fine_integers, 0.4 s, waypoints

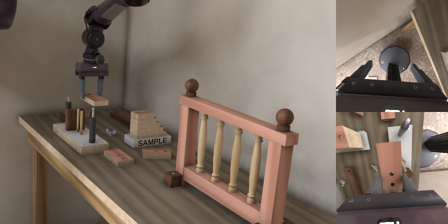R 351 -285 167, 0 1 -100, -77 64 0, 55. L 271 144 179, 0 -1 -100, 24 -97 0, 110. Base. Camera -1167 -1043 540, 93 28 -24, 31 -95 7
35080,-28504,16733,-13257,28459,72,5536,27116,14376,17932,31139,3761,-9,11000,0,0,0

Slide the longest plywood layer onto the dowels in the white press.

30553,-26935,14865,-13522,28392,-12,4509,27114,14377,17926,31138,3758,-10,11000,4,-5,-3
